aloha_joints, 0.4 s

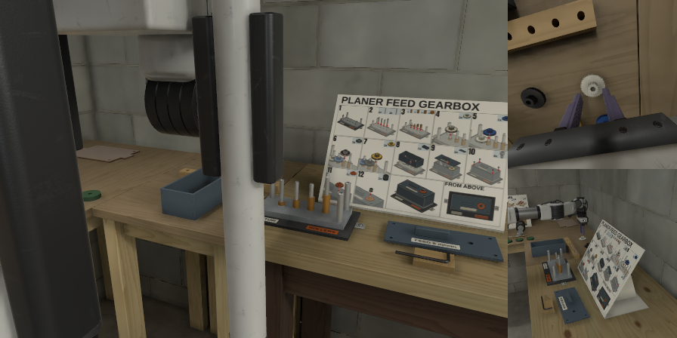R joints 0 88 -92 58 89 -86 58, 820 325 57, 0 0 -100, -1 100 0, 37. Torso joints 637. Base. Camera -257 -343 399, 86 41 -31, 42 -91 -1
[-0.008, 1.529, -1.613, 1.004, 1.556, -1.508, 1.007, 0.33, 0.637, 0.000, 0.000, 0.000]

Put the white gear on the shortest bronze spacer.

[-0.018, 1.489, -1.621, 0.987, 1.528, -1.478, 1.003, 0.33, 0.637, 0.000, 0.000, 0.000]
